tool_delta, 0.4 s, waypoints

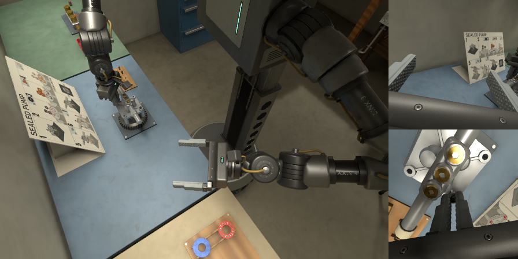R -309 750 609, 0 100 0, -18 0 -98, 9. L -30 564 256, -99 7 8, 8 5 100, 110. Base. Camera 868, 1 84 54, 100 -1 0

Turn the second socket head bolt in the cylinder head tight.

R500500500500500613491 L500500500 B500500500
